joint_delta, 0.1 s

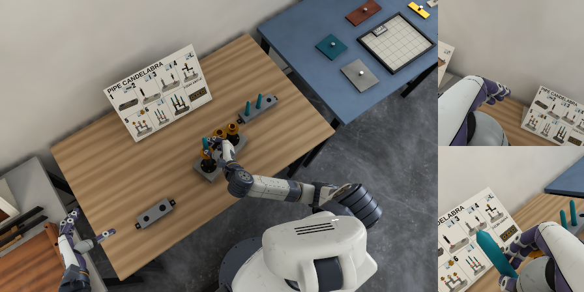R joints 9 15 -44 119 -36 -79 126, 532 -79 284, 73 41 -54, 49 -87 0, 13, tips 15 33 124, 24 62 125, 6 62 125, -10 43 55, -22 42 51. L joints -1 49 38 130 76 -76 66, 458 342 531, 39 -76 -52, -89 -45 0, 96, tips 15 12 123, 21 -106 124, 4 -106 125, -13 -107 122, -28 -104 102. Torso joints 911. Base. Camera 147 131 1435, 29 -20 -93, -60 -80 -2

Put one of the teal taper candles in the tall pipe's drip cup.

R500500500499501500500487t501507498i499495498m500497499r500500500l500500500 L501500499500500500500500 B500500500
